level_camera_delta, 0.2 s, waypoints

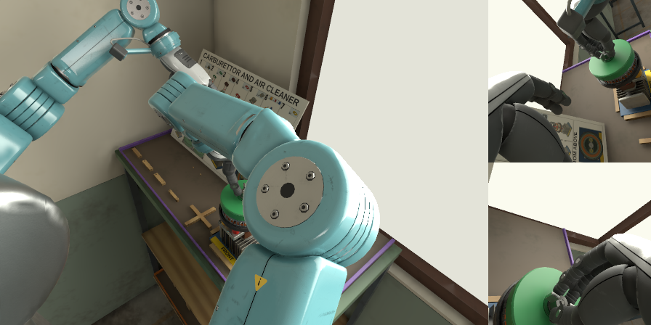R 18 423 423, 1 100 0, 100 -1 -1, 9, tips 14 33 125, 24 57 125, 7 57 126. L -96 355 580, 0 100 1, -94 0 35, 96, tips 15 12 123, 24 -106 124, 6 -106 125. Base. Camera 620, 2 64 77, 100 -4 0

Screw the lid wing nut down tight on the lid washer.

R499500501500500501502t500499500i500502500m500502500 L500500500t500500500m500500500 B500500500
